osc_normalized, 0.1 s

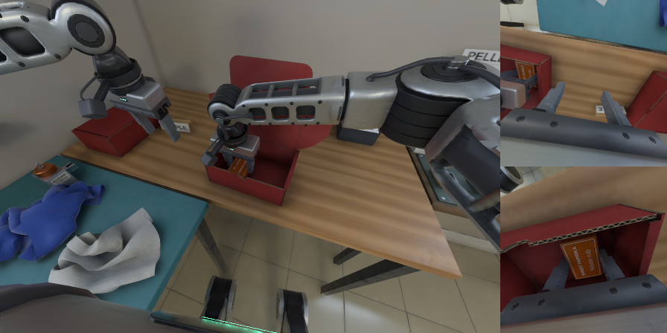R 442 93 27, 17 -4 -98, 23 97 0, 56. L 415 277 146, 17 -4 -98, 24 97 0, 68. Base. Head 9 48. Camera 118 12 391, 66 10 -74, 16 -99 0

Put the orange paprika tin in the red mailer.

[0.000, -0.001, -0.006, 0.000, 0.000, 0.000, 0.02, 0.000, 0.000, 0.000, 0.000, 0.000, 0.000, -0.24, 0.000, 0.000, 0.000, 0.000, 0.000]
